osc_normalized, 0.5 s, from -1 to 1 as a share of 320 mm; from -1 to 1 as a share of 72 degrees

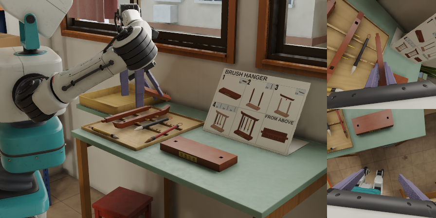R 351 -127 306, 0 0 -100, 0 -100 0, 128. L 611 281 177, 46 -25 -85, 71 -47 53, 19. Base. Camera -76 -1360 679, 38 87 -30, 92 -40 -1

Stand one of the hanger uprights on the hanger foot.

[0.000, 0.000, 0.000, 0.000, 0.000, 0.000, -1.00, 0.080, -0.439, 0.101, -0.332, 0.122, 0.180, 1.00, 0.000, 0.000, 0.000]
